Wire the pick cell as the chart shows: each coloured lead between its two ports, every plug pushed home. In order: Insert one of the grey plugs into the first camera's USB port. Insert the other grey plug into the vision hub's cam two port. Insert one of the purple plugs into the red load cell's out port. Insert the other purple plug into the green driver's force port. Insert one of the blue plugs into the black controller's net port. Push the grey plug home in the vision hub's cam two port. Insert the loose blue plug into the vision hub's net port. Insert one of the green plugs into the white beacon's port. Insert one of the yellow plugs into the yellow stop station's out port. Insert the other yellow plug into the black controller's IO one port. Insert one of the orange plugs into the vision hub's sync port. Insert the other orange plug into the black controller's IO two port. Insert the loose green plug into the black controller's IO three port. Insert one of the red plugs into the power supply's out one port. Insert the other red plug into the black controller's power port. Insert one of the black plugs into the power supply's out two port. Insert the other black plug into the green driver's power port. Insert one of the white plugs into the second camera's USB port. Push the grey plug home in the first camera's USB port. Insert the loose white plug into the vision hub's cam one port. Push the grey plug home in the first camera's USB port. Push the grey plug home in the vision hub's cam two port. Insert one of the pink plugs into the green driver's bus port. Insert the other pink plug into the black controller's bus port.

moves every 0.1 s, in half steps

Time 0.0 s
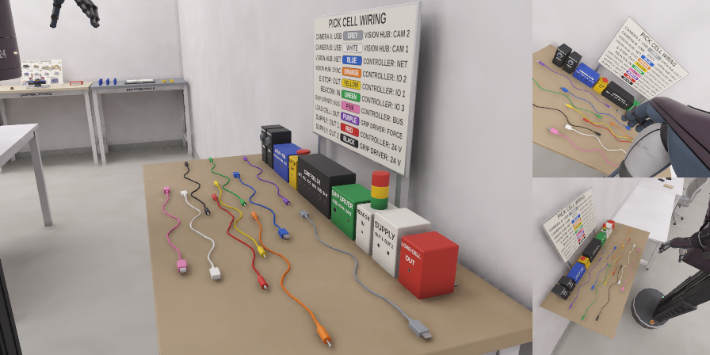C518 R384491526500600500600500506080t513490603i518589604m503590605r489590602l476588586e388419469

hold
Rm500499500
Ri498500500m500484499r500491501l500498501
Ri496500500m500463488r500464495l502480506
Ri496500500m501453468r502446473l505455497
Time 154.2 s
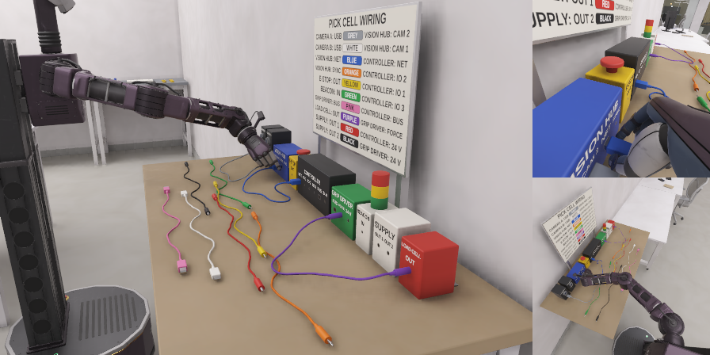C518 R504597577554582517527502404007t509528603i512558606m506538553r491536547l482535543e416543562

R495498502499498498500t500493501
R488496499497496499500
R483496497497494499500t499492501
R481496493497492499500
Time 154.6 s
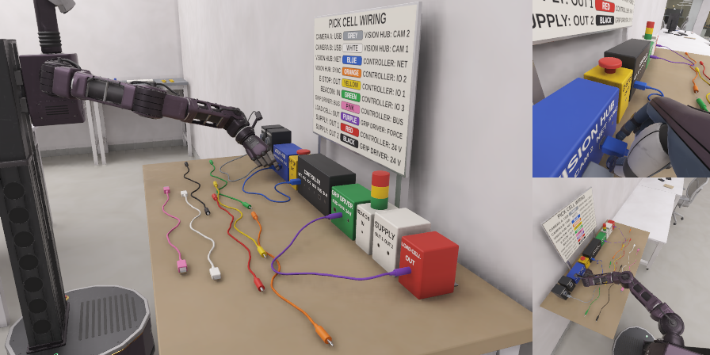C518 R502597577554582518530501405010t510525604i512558606m506538553r491536547l482535543e415543559

R485496496
Rt498495500
hold
R498498501t502497500i500498499m500499502r500499502l500499502
Rt504503501i501491499m500499509r500498509l501498507
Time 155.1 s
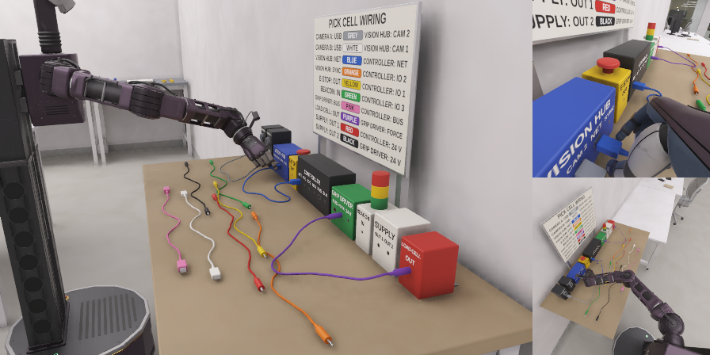C518 R501597576554582518532500405013t508521604i513557606m506537553r491536547l482535543e414542556

Ri500492500
Rt503504501i500494500
Rt501505500i500500499
Rt501505500
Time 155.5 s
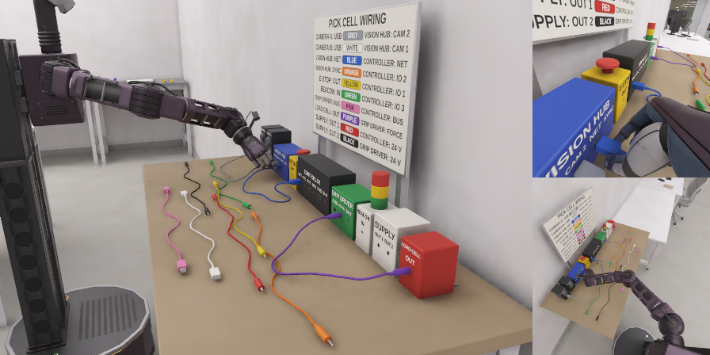C518 R501597576554582518532500405007t512525605i513553606m506537562r491534555l482533550e414542556

Rt500502499i500498499
Rt501511496i502484495m500500499r500500499l500500499
Rt502521492i505473490m500500497r500500497l500500498
Rt503527487i506468484
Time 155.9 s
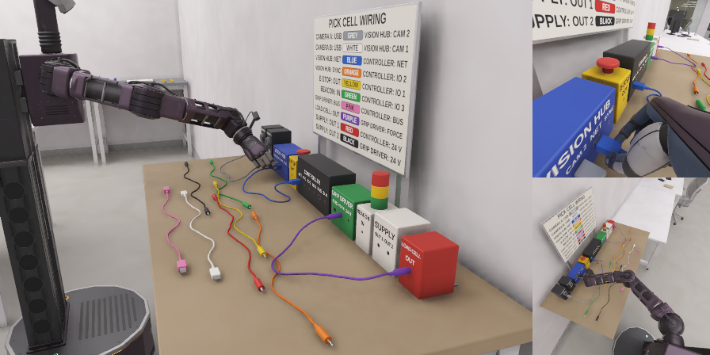C518 R501597576554582518532500405004t512527604i513551605m506537561r491534554l482533549e414543556

Ri506470485m500500497l501500498
R498498505t504528487m500500497r500500498l501500498
R501498506500504500500r500500498
R503498507503506501500m500500497r500500498l500500498
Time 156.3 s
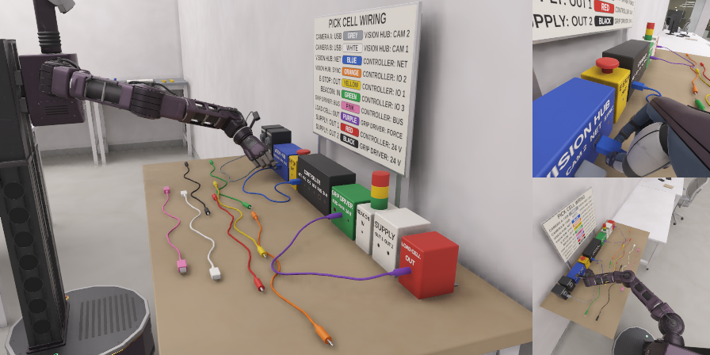C518 R501597576554582517530500405003t512528604i513551606m506537557r492534551l483533546e415543557

R505500511504508500500
R508500512504508500500m500500498r500500498l500500498
R508502514503508501500m500500498r500500498
R510502513503506501500
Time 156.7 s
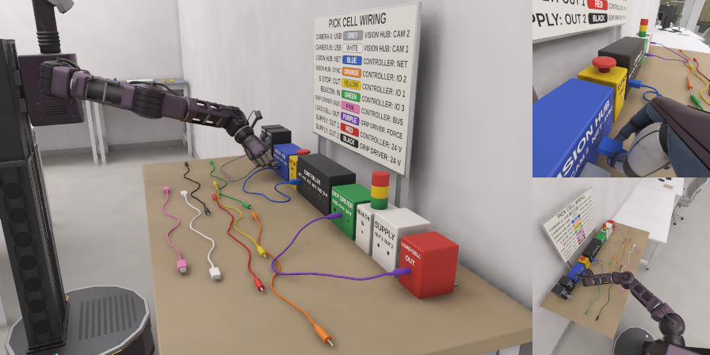C518 R502597576555582516524502403003t510528604i513551606m506537554r492534549l482533544e415543560

R513502514
R515502513t506526488m500501499r500501499l500501499
R517502512
R515502513
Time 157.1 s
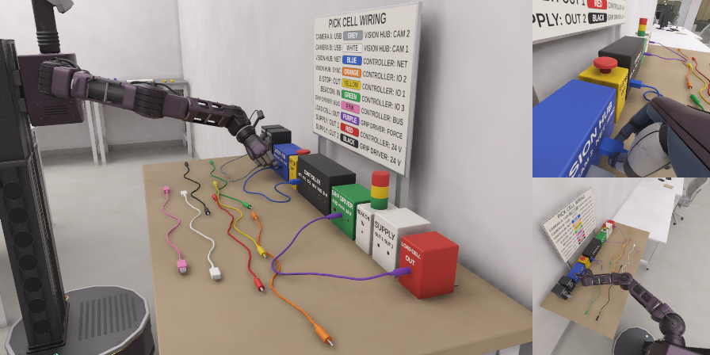C518 R503596576555582516523503403003t509529603i513552606m506538553r492534548l482534543e416543562

hold
Rt509525488r500501499l500501499
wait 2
R505502506497490499500
R498500501495482498500t508519493i505476490r500501500
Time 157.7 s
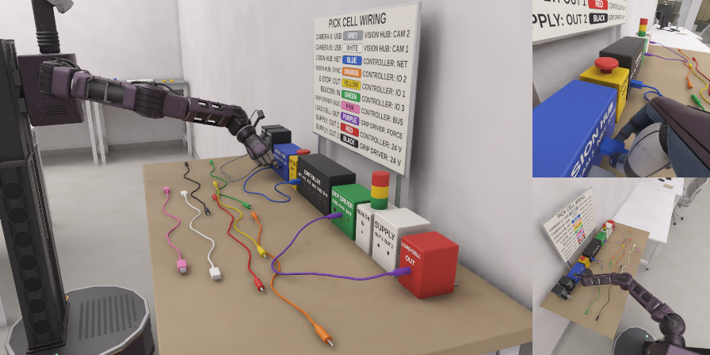C518 R503596577554582516525502403003t509529603i513552606m506538553r492535547l482535543e416543562

R497500499495484498500t502507498i501491497r500501500
Rt499499500i500501500r500499500
Rt498498500i500503500r500499500
Rt499496500i500505500
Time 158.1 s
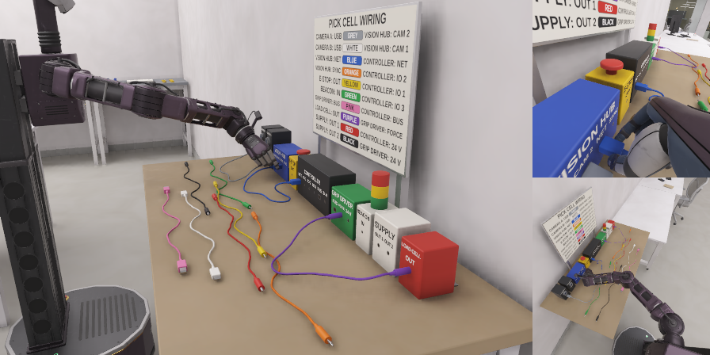C518 R503596577554582518531500405007t509527604i512555606m506538553r492535547l482535542e415543558

Rt501494500i500504499m500498503r500499503l501498502
Rt503496501m500499503l500498504
Ri500500499m500498506r500499506
R495496502t503497501i500499500m499500505l500501504
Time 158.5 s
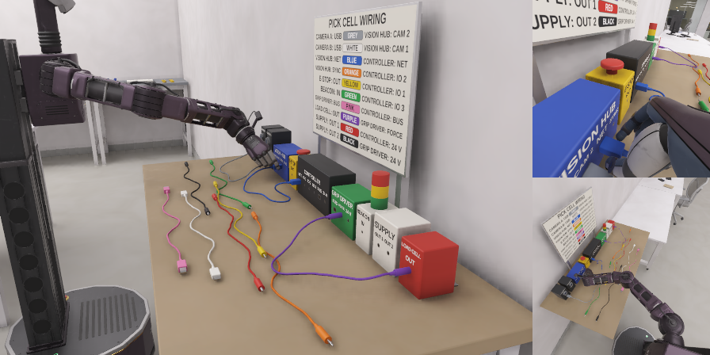C518 R503597576554582518531500405011t511523604i513558605m506536556r492534551l482533546e415543558

R487486499t503498501m499500505l500500504
R478472495r500500502
R467458491m500500502l500500501
R462450489t499500500l501500501e484466450
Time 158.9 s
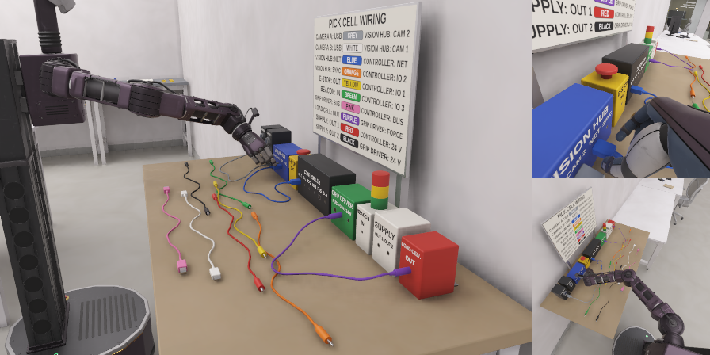C518 R500593576554582518531500405013t514521605i513557605m505536561r492534555l482533549e414541553

R463454490r500500501
R471464493m500501501
R483480497500500500500
hold
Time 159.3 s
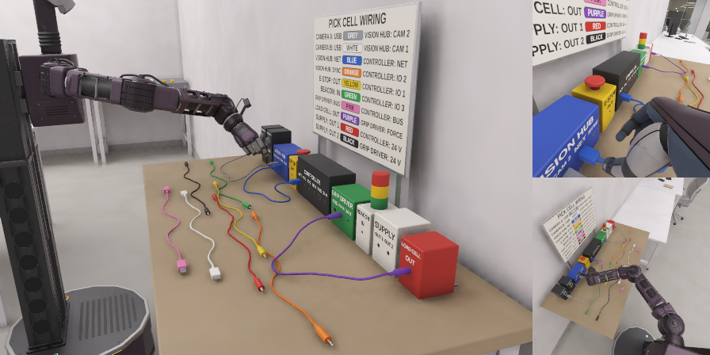C518 R494586574554582518531500405013t513521605i513557605m505537562r492534555l483533550e411536547

hold
R498498501
hold
Ri500501500
Rt499493501i499509501
Rt499481501i499521501
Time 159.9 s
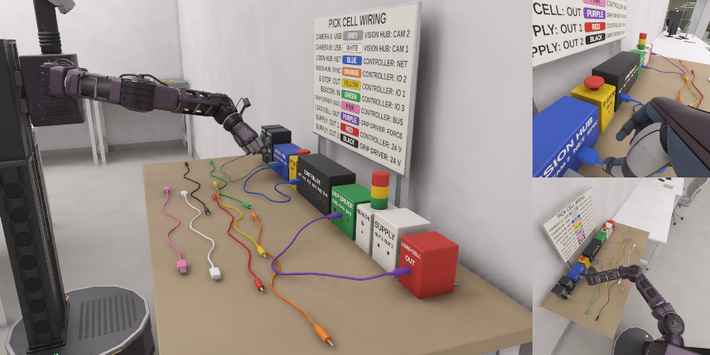C518 R494586574554582518532500405015t513520605i513559606m505537562r492534555l483533550e411536547

Rt500473499i500525499
Rt501475497i501522497
hold
hold
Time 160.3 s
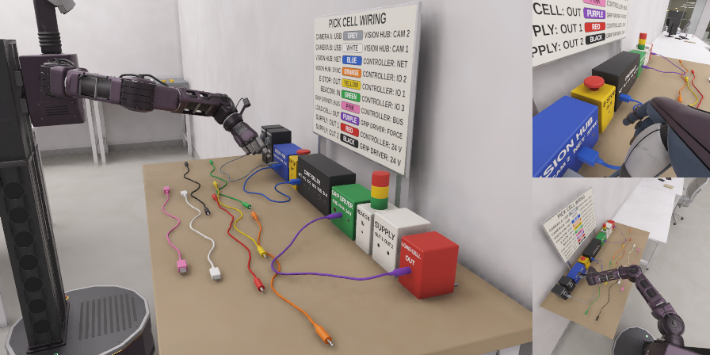C518 R494586574554582518532500405057t513492604i513587604m505537562r492534555l483533550e411536547

hold
Rt500499500i500501500
hold
B499499501
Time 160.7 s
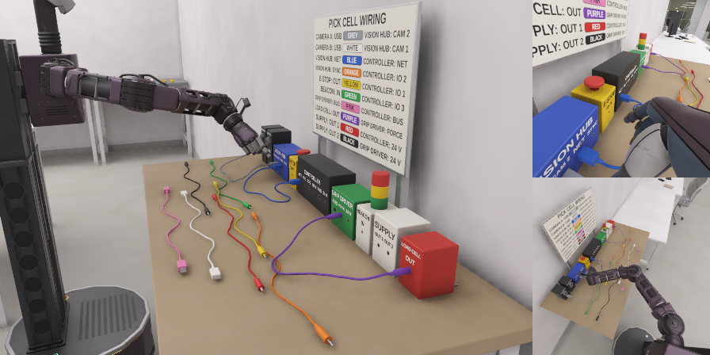C518 R494586574554582518532500405061t513489603i513589604m505537562r492534555l483533550e411536547

B496495503
B491487507
B486479511
B481471516
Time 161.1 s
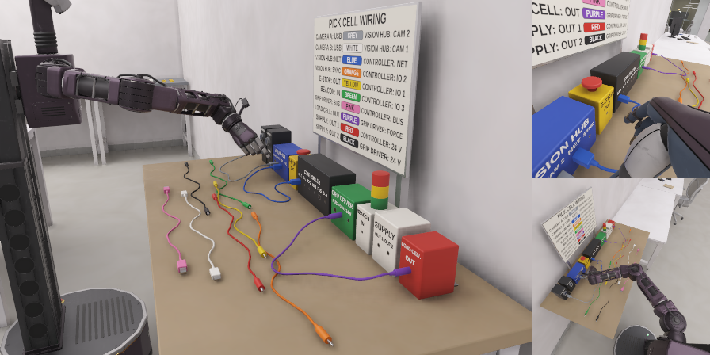C518 R493586571554582519534500406061t513490603i513589604m505537562r492534555l483533550e411536543

B476464520
B471458523
B468453526
B465447529
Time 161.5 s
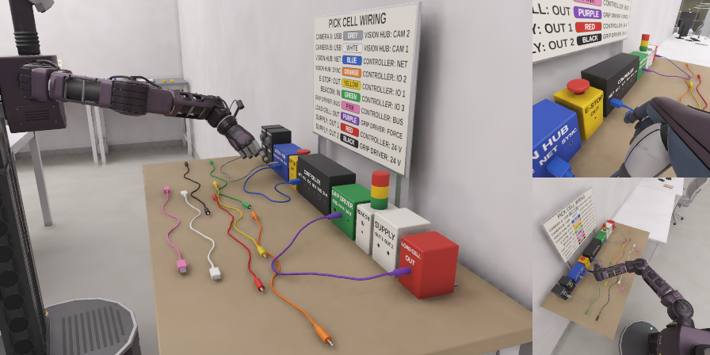C518 R491586563552582523540500408061t513490603i513589604m505537562r492534555l483533550e411536530

B463443531
B461441532
B460439533
B459438534
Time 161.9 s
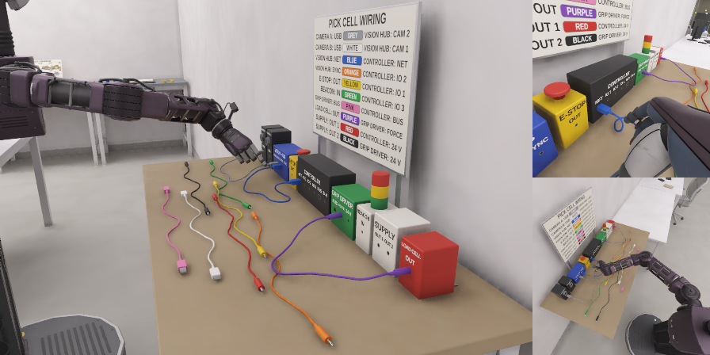C518 R488586551550582528549500413061t513490603i513589604m505537562r492534555l483533550e412536511

B461439533
B461440532
B463444530
B465447529
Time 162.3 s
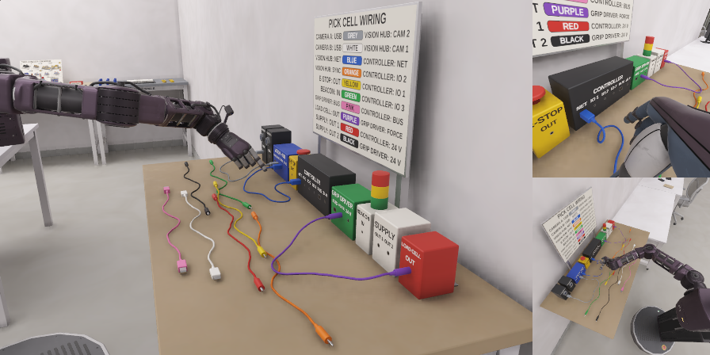C518 R487586539547582532556500417061t513490603i513589604m505537562r492534555l483533550e415536492

B468452527
B472458523
B476465519
B481471515
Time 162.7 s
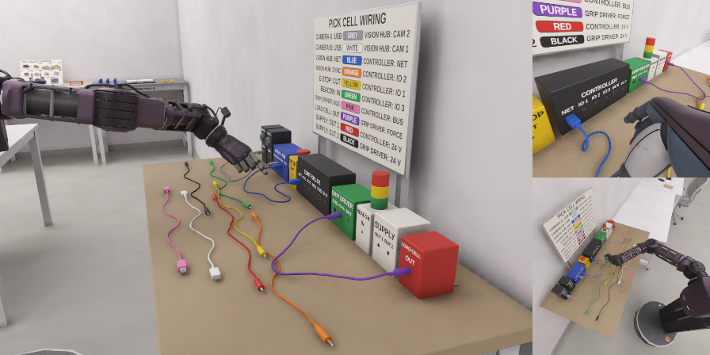C518 R487586530545582535561500421061t513490603i513589604m505537562r492534555l483533550e418536479

B486479511
B491487507
hold
hold
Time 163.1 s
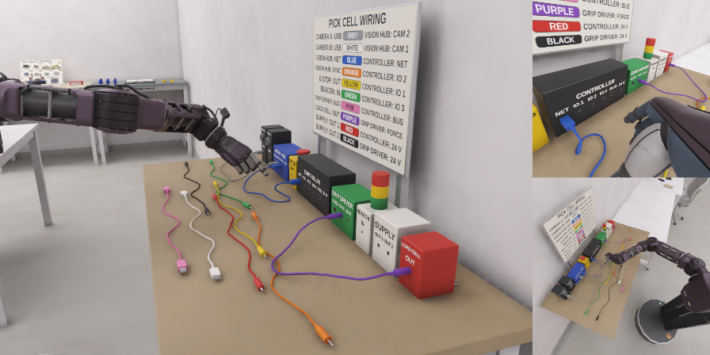C518 R487585528544582536563500422061t513490603i513589604m505537562r492534555l483533550e419536474

hold
hold
hold
hold
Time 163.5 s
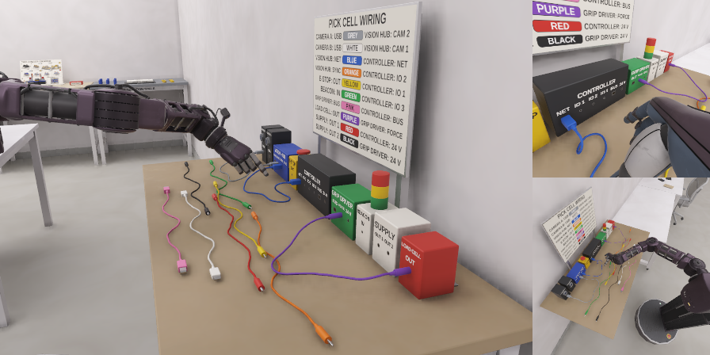C518 R488586528544582536563500422061t513490603i513589604m505537562r492534555l483533550e419536474

hold
hold
R496496500493490508500t500506501i500494502
R495494498485478516500t500512498i500488497
R495490494476466524500t500515492i500488495
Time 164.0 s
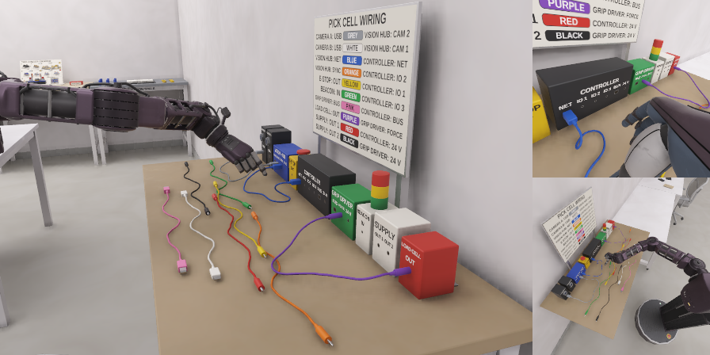C518 R487585528536587534569500428047t513498603i513579605m505537562r492534555l483533550e419535473

R493492494470458527500t500513487i500488487
R491492495466454526500t500510489i500490489
R491494495463452525500t500511494i500490493
R490496498460452523500t501511497i501490497
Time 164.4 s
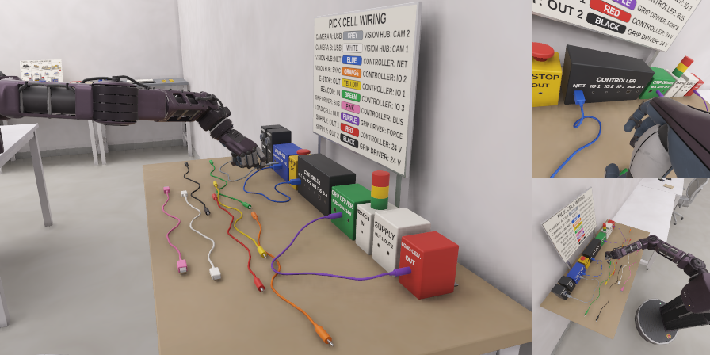C518 R485585526511597520588500452025t513513591i513566592m505537562r492534555l483533550e420532473

R490498498458452519500t501511499i501489499
R488504499456452515500t500503499i500496499m500500499
R488506499456452513500t500499500i501496500m500499500e504488524
R487512499454454510500i500498500
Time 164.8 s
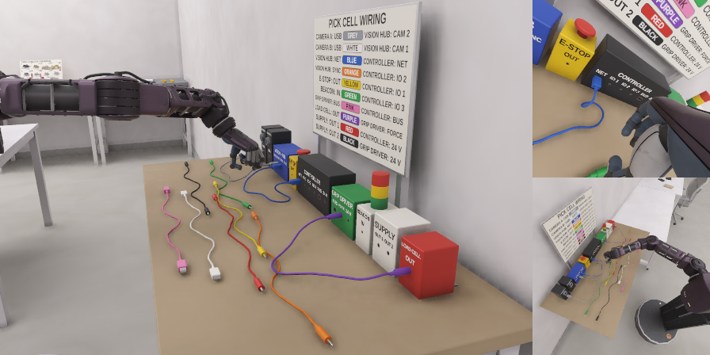C518 R483586525499600493598500482016t514518590i514558591m505536562r492534555l483533550e420530477

R487512499454454505500t500501500
R484516498454452501500t501504500
R482520499455452498500t500503500i500499500m500501500
R483524497454454495500t500507498i501492497m500501498r500500499l500500499
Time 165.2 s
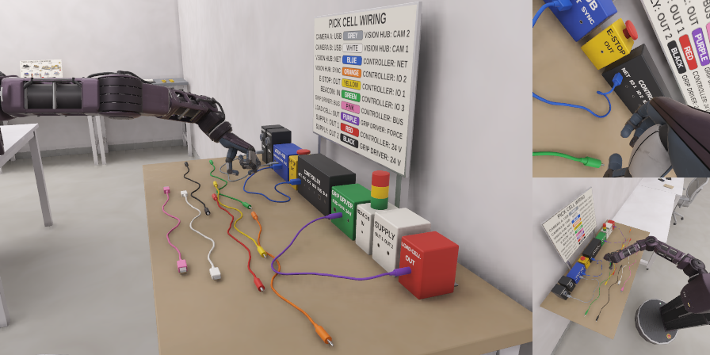C518 R481589524505593464599499513012t514521590i514556591m505536562r492534555l483533550e420530480

R483528497455454492500t500502500i500500501m500501500r499500500l500499500
R481530497455454487500t500504499i500497499m500500499r500500499l500500499
R481532497459454486500t500498501i499504501m500500501r500500501l500500501e499506498
R483526497467462486500e500502500
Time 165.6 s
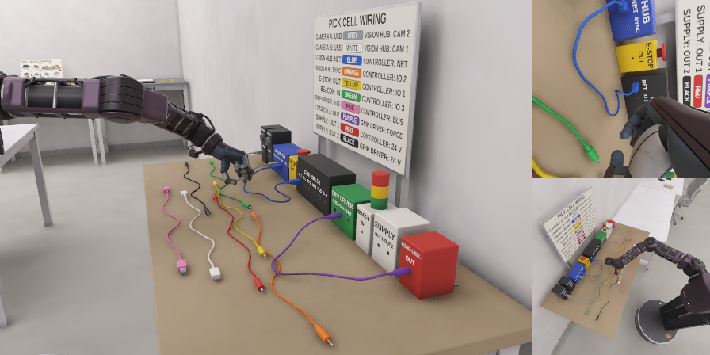C518 R479595522526578443591500542009t514524590i515554591m505537562r492533555l482533550e420532481

R486520498475472489500e499502498
R491512500488484492500
hold
R497498499499498498500
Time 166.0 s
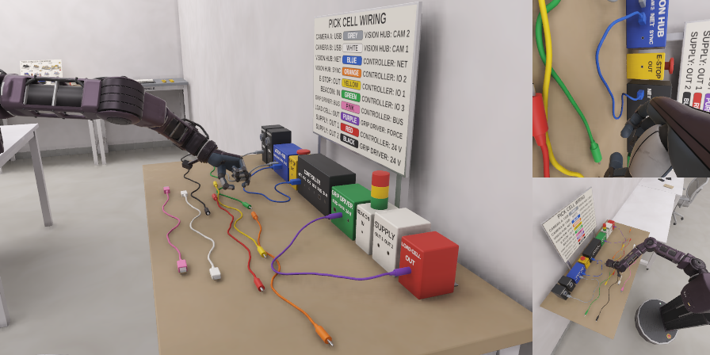C518 R478597522536572441586500551011t514522590i514556591m505537562r492534556l482533551e420532480

hold
hold
R503508497
R507518490
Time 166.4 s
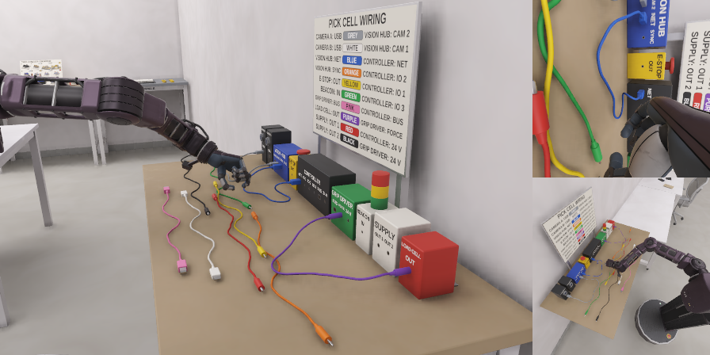C518 R478598522536572440586500551012t514522590i514556591m505537562r492534556l482533551e420532480

R510532484
R511536482
R510534484
R508526488
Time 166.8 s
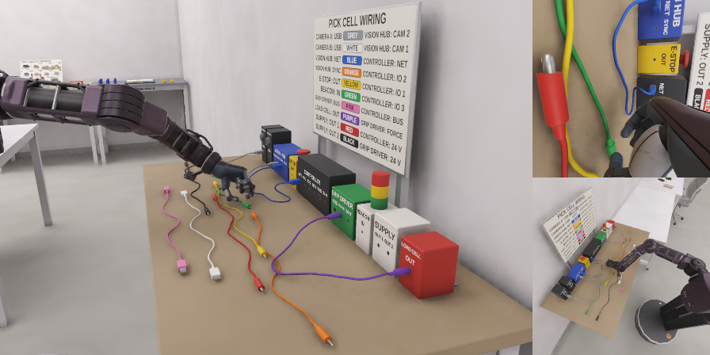C518 R481604518536572440586500551012t514522590i514556591m505537562r492534556l482533551e420536480

R505518491
R504514489
R504512489
R504510489
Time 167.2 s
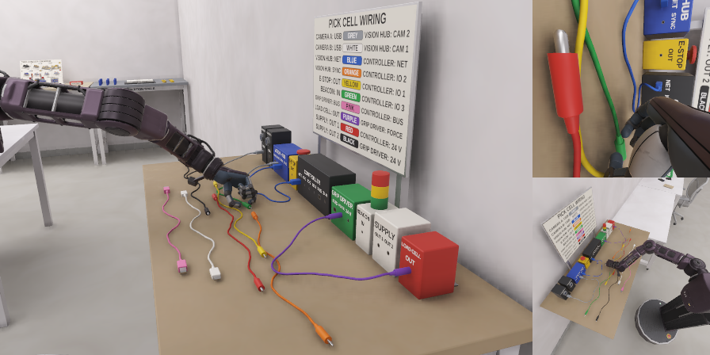C518 R482608517536572440586500551012t514522590i514556591m505537562r492534556l482533551e420538480

R501506493
Rt501500500
hold
Rt501504501i500496501
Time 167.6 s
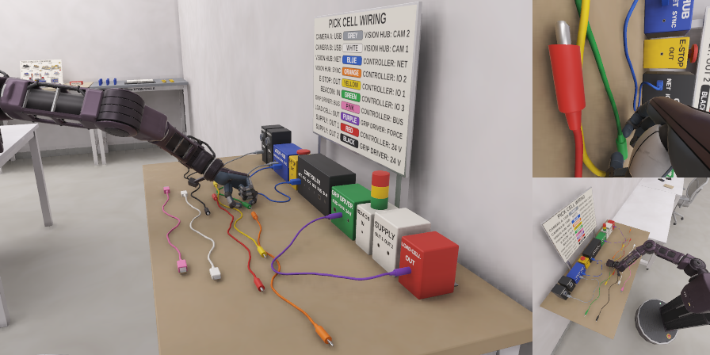C518 R482608516536572441586500551011t514523590i514556591m505537562r492534556l482533551e420538480

hold
Ri501496500
Rt501503500i501495500
Ri501495500
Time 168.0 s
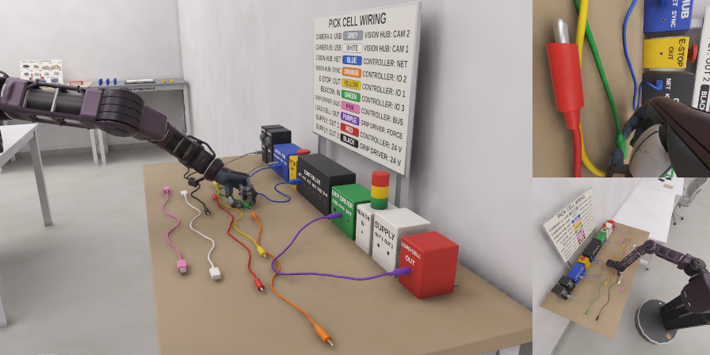C518 R482608516536572441586499551005t514527591i515552592m505537562r492534556l482533551e420538480

hold
R497504499t500497500i500495500
Ri500495500
Rt500500499i500498499r500500499l500500499
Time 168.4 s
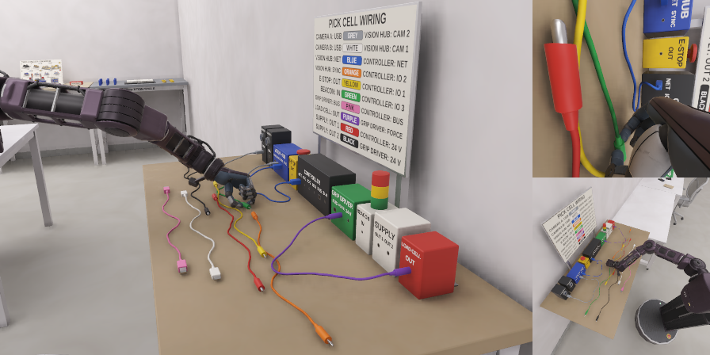C518 R483607516536572441586499551005t514525591i515548592m505537562r492534556l482533551e420538480

Rt501505498i501496498m500500498r500500498l500500498
Rt501509496i501494496m500500497r500500497
Rt501508497l501500498
Ri501493497m500500497r500500497l501500498
hold
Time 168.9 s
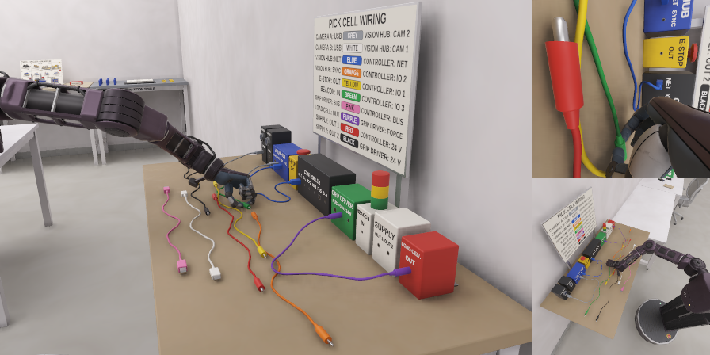C518 R483608516536572441586499551002t514528590i515548591m505537558r492533552l483533547e420538480

Rm500500497r500500498l500500498
Rr500500498l500500498
hold
Rm500500498r500500498l500500498
R496486500t501509496i502490495m500500498
R496458500m500500498r500501498
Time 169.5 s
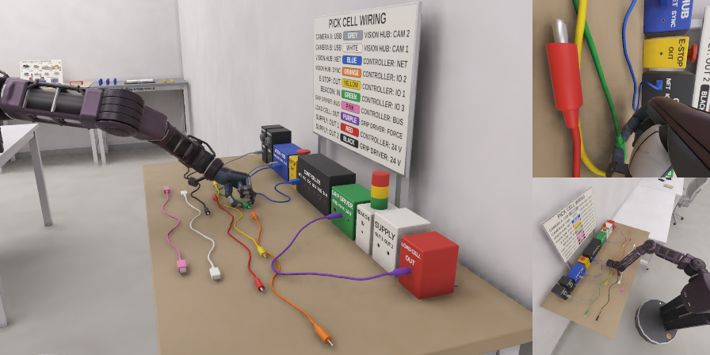C518 R482606516536572440586500551002t514528590i515548591m505537554r492533549l482533544e420538479

R483428492500492500500i502491495m500501498l500501499e501456453
R458412479500474500500t501506498i501494497e492442409
R429418464498454501500t501505498r499501499l500501499
R409434453500440500500t501506498l500501499
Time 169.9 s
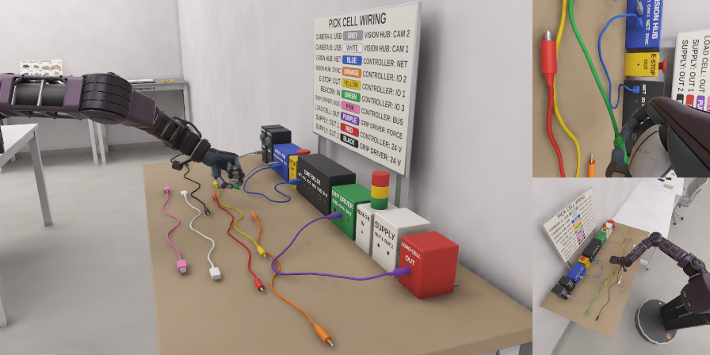C518 R474592512547572448574500567003t514528590i515548591m505538553r492535548l482534543e418529465

R396460450500434500500t501507497i501492496r499501499
R396480448500432500500t501509496r500501499
R396496450498432501500t501510496i502491495
R396512450498432501500t501511495i502490494r500501500
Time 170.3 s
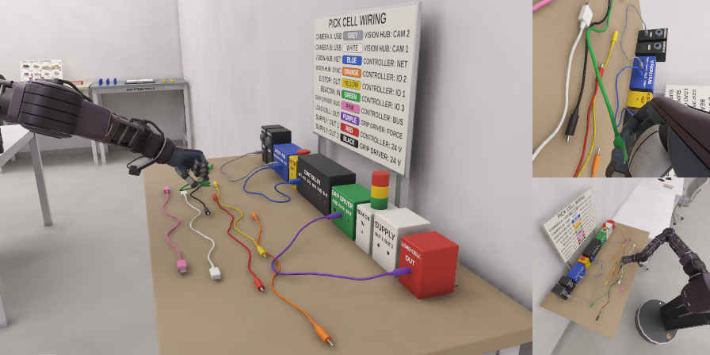C518 R456588503564572473538500593002t515528590i516548592m505538553r492535547l482535543e405530436

R408518456500438500500
R426520463500450500500
R452514476500466500500
R475508489
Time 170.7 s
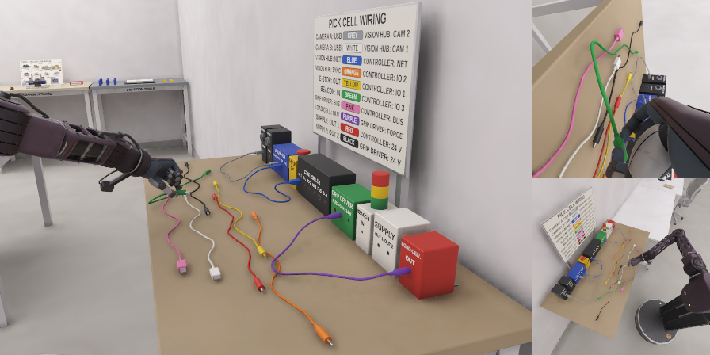C518 R443591497570571493509500600002t514528590i515548592m505538553r492536547l482535543e389533421

Rt501509496i502491495
Rt500505498i501494497
R501500502501500502500t500504498i500495497
Ri500495497
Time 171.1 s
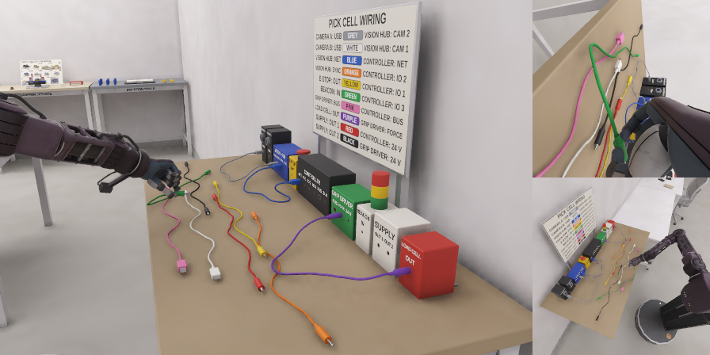C518 R443591497569572494508500600003t514528590i515548592m505538553r492536547l482535543e388533420

hold
hold
B500497501
B499491504
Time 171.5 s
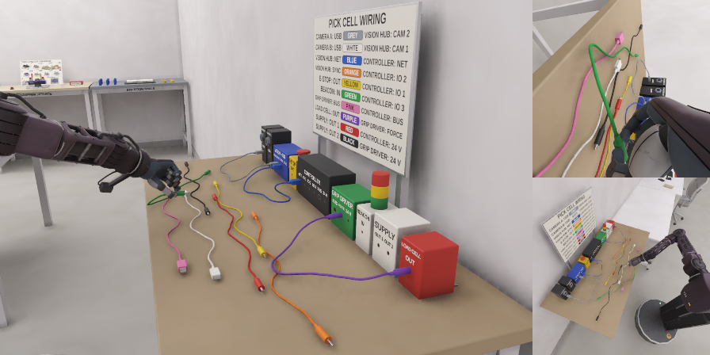C518 R443591497569572494508500600003t514528590i515548592m505538553r492536547l482535543e388533420

B498484507
B496477509
B495470512
R498500501 B495465515
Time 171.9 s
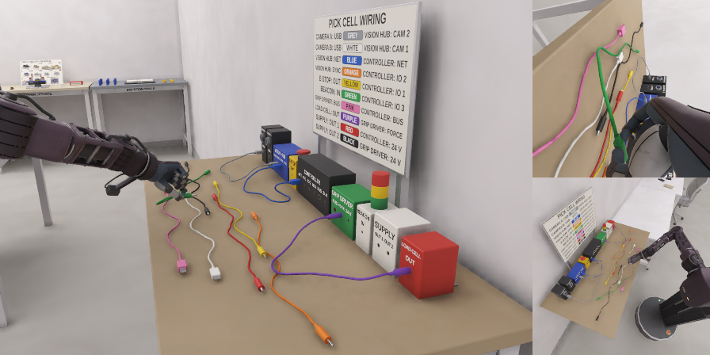C518 R449592492569572496505500600003t514528590i515548592m505538553r492536547l482535543e395533414

B495459517
B494454519
B493448521
B493445523
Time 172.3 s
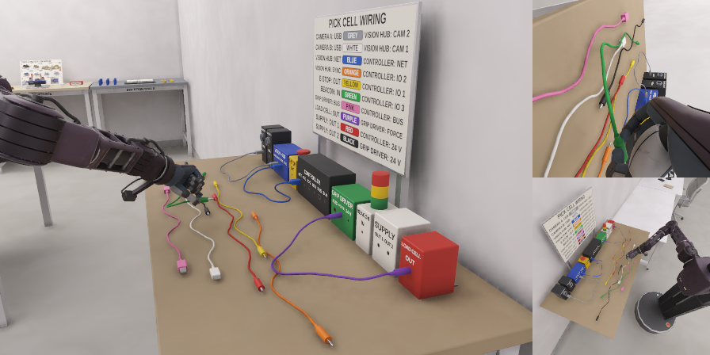C518 R460592484569572500500500600003t514528590i515548592m505538553r492536547l482535543e410533404

B493442524
B492438525
B492437526
B492436527
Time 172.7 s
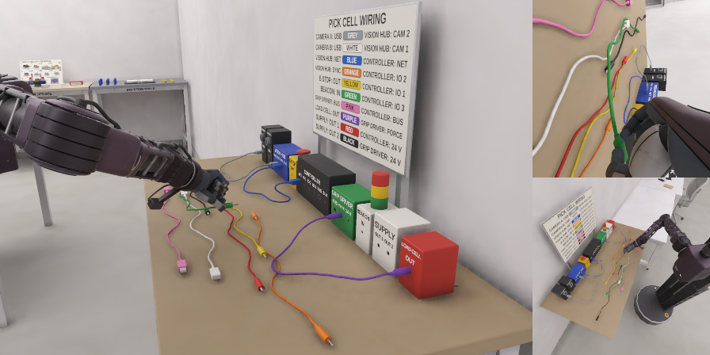C518 R475592474569572505492500600003t514528590i515548592m505538553r492536547l482535543e431533391

B492434527
B491435526
B492436526
B492437526
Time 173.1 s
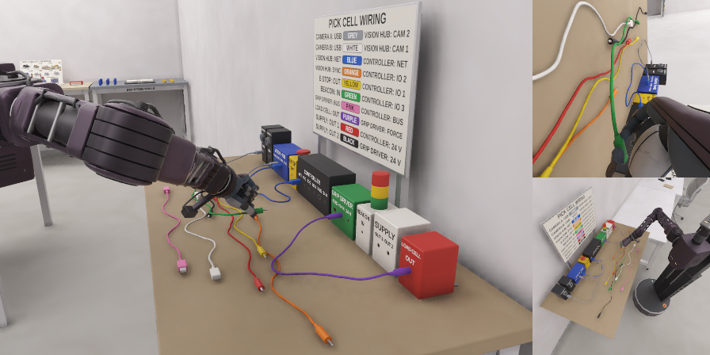C518 R492591465569572511485500599003t514528590i515548592m505538553r492536547l482535543e454533379

B492439525
B492443524
B493446522
B494451521
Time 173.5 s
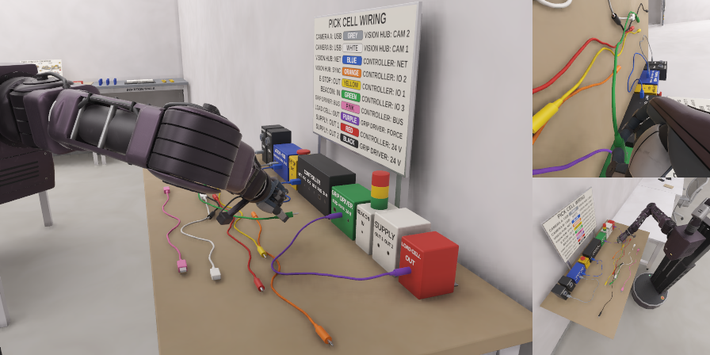C518 R507592458568572515478500598003t514528590i515548592m505538553r492536547l482535543e476533370

B494456518
B495461516
B495466514
B496473512
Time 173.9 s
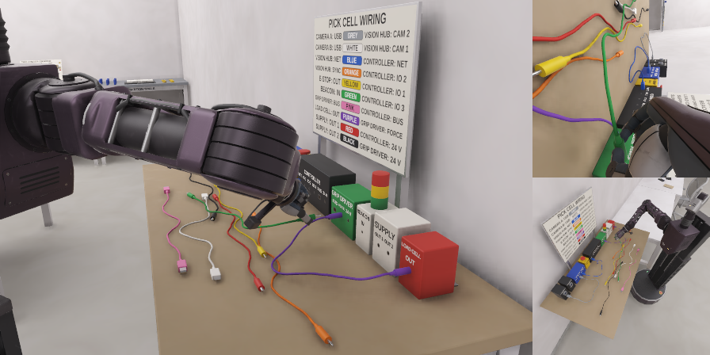C518 R517592454567572518474500597003t514528590i515548592m505538553r492536547l482535543e491533364

B497480508
B498486505
hold
hold
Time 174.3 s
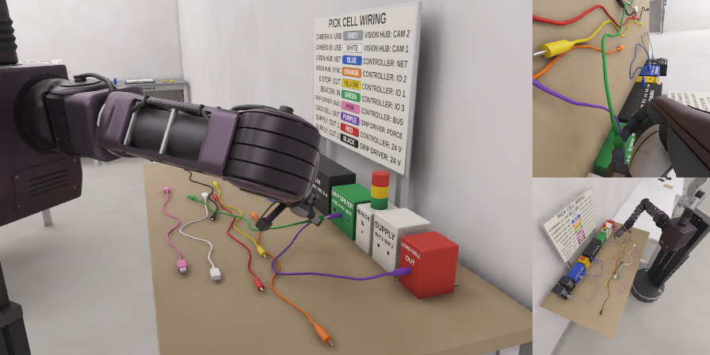C518 R521592453567572519473500596003t514527590i515548592m505538553r492536547l482535543e497533362

hold
hold
hold
R511508495499500503500
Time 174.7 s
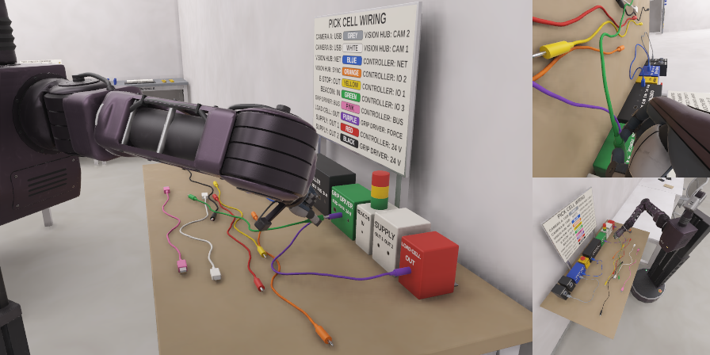C518 R520592453567572519473500596003t514527590i515548592m505538553r492536547l482535543e496533362

R522516490499498507500
R535526484496496511500
R540530482495496513500
R537526485496496511500
